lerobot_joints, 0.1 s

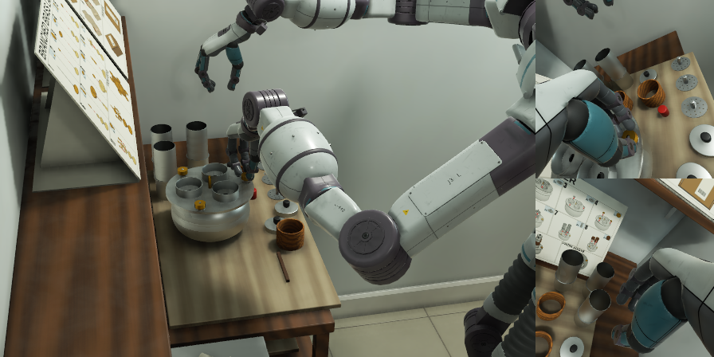R joints 77 53 -59 95 55 -69 34, 799 -325 275, -1 0 -100, 100 6 -1, 32, tips 21 31 153, 34 84 155, 9 84 154. L joints 64 23 -58 97 49 -70 8, 698 -79 160, 1 2 -100, -64 77 1, 11, tips 23 -43 153, 34 -75 155, 9 -74 155. Torso joints 540. Base. Camera 451 1608 1174, 10 -85 -52, -99 -12 1
{"right_j1.pos": 76.7, "right_j2.pos": 53.5, "right_j3.pos": -58.8, "right_j4.pos": 94.6, "right_j5.pos": 55.2, "right_j6.pos": -69.3, "right_j7.pos": 34.1, "right_grip.pos": 27, "right_thumb_x.pos": 20.9, "right_thumb_y.pos": 31.5, "right_thumb_z.pos": 153.3, "right_index_x.pos": 33.6, "right_index_y.pos": 84.0, "right_index_z.pos": 154.9, "right_middle_x.pos": 9.1, "right_middle_y.pos": 84.0, "right_middle_z.pos": 154.2, "left_j1.pos": 64.2, "left_j2.pos": 23.1, "left_j3.pos": -57.8, "left_j4.pos": 97.1, "left_j5.pos": 49.1, "left_j6.pos": -69.8, "left_j7.pos": 8.2, "left_grip.pos": 9, "left_thumb_x.pos": 23.1, "left_thumb_y.pos": -42.7, "left_thumb_z.pos": 153.3, "left_index_x.pos": 34.4, "left_index_y.pos": -74.9, "left_index_z.pos": 154.7, "left_middle_x.pos": 9.0, "left_middle_y.pos": -73.8, "left_middle_z.pos": 154.9, "t1.pos": 539.7, "forward.pos": 0.0, "left.pos": 0.0, "turn_left.pos": 0.0}

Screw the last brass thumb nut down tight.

{"right_j1.pos": 76.8, "right_j2.pos": 53.3, "right_j3.pos": -58.8, "right_j4.pos": 94.4, "right_j5.pos": 55.2, "right_j6.pos": -69.4, "right_j7.pos": 34.0, "right_grip.pos": 27, "right_thumb_x.pos": 21.0, "right_thumb_y.pos": 31.3, "right_thumb_z.pos": 153.4, "right_index_x.pos": 33.6, "right_index_y.pos": 83.7, "right_index_z.pos": 154.9, "right_middle_x.pos": 9.1, "right_middle_y.pos": 84.1, "right_middle_z.pos": 154.2, "left_j1.pos": 67.5, "left_j2.pos": 22.9, "left_j3.pos": -58.5, "left_j4.pos": 89.3, "left_j5.pos": 69.0, "left_j6.pos": -68.4, "left_j7.pos": -21.1, "left_grip.pos": 8, "left_thumb_x.pos": 20.7, "left_thumb_y.pos": -43.1, "left_thumb_z.pos": 153.2, "left_index_x.pos": 33.4, "left_index_y.pos": -72.6, "left_index_z.pos": 154.7, "left_middle_x.pos": 9.0, "left_middle_y.pos": -72.7, "left_middle_z.pos": 154.1, "t1.pos": 539.2, "forward.pos": -0.1, "left.pos": 0.0, "turn_left.pos": 0.0}
